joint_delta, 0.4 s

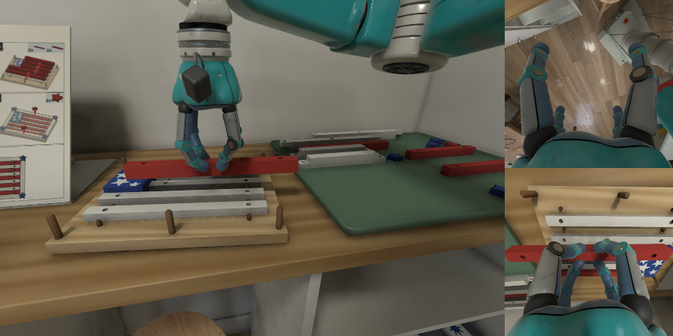R joints 64 50 -53 113 82 -101 60, 416 -196 82, 0 0 -100, 98 20 0, 21, tips 0 -16 122, 17 0 121, 0 18 122, -18 0 122. L joints 73 69 -42 130 -73 106 -11, 332 248 203, 0 0 -100, 0 -100 0, 126, tips 0 73 123, 73 0 123, 0 -73 123, -73 0 123. Torso joints 436. Base. Head -38 24. Camera 150 -57 203, 72 -56 -41, -62 -79 0

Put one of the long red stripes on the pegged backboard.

R518412463439457512527485t500523485i468501477m501467475r534500475 B500500500
